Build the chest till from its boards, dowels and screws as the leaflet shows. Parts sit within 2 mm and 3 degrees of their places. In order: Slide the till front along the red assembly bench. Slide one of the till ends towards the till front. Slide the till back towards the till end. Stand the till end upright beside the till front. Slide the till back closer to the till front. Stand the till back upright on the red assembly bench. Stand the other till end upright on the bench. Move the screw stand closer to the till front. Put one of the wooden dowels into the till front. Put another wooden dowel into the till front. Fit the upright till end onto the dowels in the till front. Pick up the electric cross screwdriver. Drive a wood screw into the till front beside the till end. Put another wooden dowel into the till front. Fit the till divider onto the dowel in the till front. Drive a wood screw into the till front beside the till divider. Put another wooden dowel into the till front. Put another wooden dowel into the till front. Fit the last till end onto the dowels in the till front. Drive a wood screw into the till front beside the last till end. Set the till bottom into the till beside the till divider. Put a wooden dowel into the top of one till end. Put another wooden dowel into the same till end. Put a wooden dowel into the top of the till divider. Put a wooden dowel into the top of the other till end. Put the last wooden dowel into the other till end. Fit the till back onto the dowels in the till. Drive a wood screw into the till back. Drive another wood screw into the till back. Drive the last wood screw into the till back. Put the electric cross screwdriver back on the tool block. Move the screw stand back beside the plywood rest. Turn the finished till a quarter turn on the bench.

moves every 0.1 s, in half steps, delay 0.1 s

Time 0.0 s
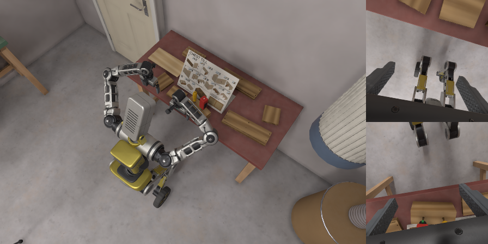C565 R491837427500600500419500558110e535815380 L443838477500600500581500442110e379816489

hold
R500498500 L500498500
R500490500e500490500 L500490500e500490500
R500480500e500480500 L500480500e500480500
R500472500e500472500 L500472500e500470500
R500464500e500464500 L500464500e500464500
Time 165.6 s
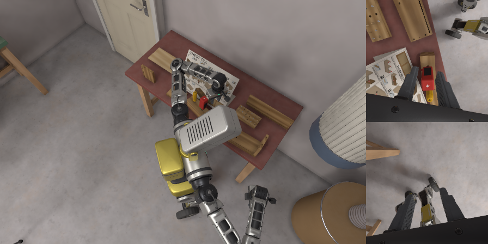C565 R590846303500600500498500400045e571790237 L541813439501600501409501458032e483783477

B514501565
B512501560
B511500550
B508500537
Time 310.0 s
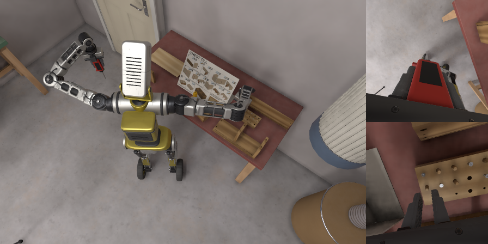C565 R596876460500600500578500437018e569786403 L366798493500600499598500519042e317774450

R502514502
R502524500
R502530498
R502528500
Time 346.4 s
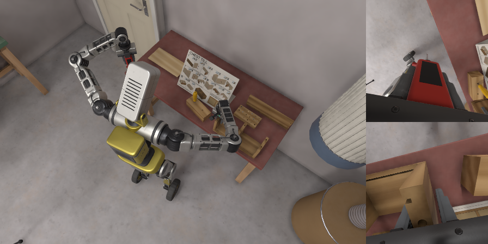C565 R558871433500600500422500563032e561797363 L418790495499600498595502530042e354761474

R502394499 L585468547502432499500e589452507
R500390500 L562480533503452501500
R500392500 L535488519502474499500
R500414500 L514494508502488499500
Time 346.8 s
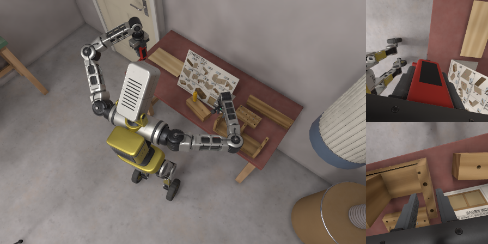C565 R558845433500600501422500563032e562789360 L437784505499600499568502573042e375750476

R501442502 L504498502
R503472501
hold
hold
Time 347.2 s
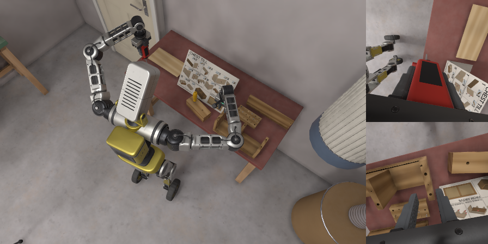C565 R558834433500600500422500563032e562787361 L438783506499600500565501576042e376750476

hold
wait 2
R499502503
hold
hold
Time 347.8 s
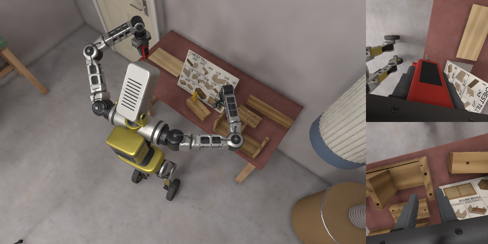C565 R558834433500600500422500563032e562787361 L438783506499600500566501576042e376750476

hold
B497500496
B487500485
B472501469
R501498490 B459502453
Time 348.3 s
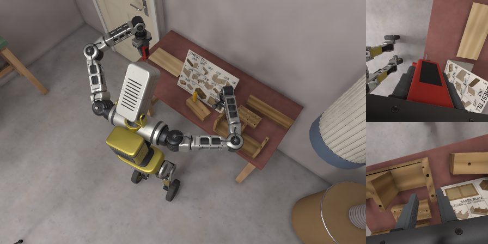C565 R558834426500600500424500565032e558787350 L441784503499600499568501573042e378750474

L499494491 B449502442
L502496496 B444503436
B442504435
B445503437
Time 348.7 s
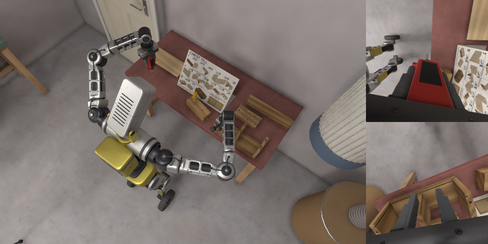C565 R553834382500600500438500578032e538787305 L452783479499600500580501560042e385750462

B452502444
B462502456
B475502470
L498502506498500499500 B489501486
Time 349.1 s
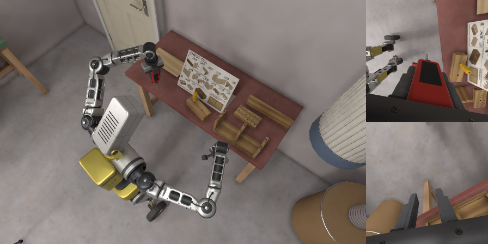C565 R542834345500600501451499587032e518787275 L457783456499600500589501546042e389750452

R502502507 L498502506 B502500494
B513499491
R502502501 B523499481
L506498499 B532499472
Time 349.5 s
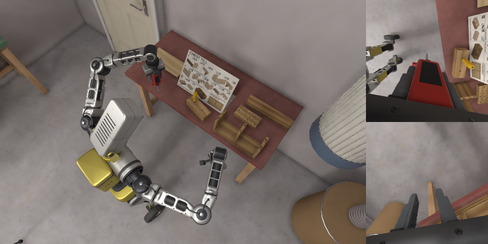C565 R544834342500600500454500589032e519787275 L462783457500600500590500543042e396750456

B540499464
R503502499 B548498457
B554498451
B559497447
